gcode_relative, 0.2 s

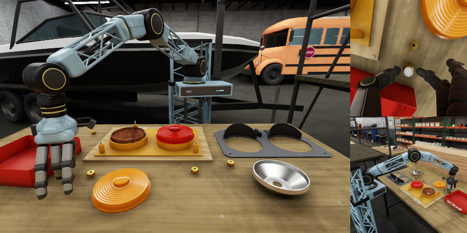R 760 -550 21, 1 0 -100, 99 14 0, 39, tips 0 -32 176, 30 101 173, 0 30 177, -30 101 173. Base. Camera 1264 -262 341, -95 10 -31, 11 99 -1

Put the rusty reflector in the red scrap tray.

G91 G1 X-1.2 Y1.0 Z19.4 A0.0 B0.0 C0.0 S50.9
M100 (index) 0.0 6.8 -4.9
M100 (ring) 0.0 7.4 -5.4
